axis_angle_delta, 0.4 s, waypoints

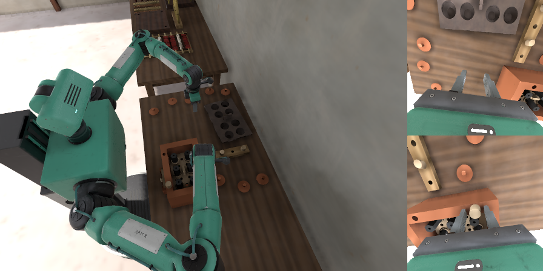R 464 -134 908, 0 1 -100, -1 -100 -1, 42. L 504 247 950, -1 0 -100, 0 -100 0, 42. Base. Camera 374 -503 1788, 13 55 -83, 97 -24 0

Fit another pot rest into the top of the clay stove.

right position: 0.3 -0.8 3.2; rotation: 0.83 0.55 -0.03 0.1
left position: 2.5 -5.2 -2.5; rotation: -0.24 -0.97 0.00 0.4; gripper: 4.8
base: 0.0 0.0 0.0
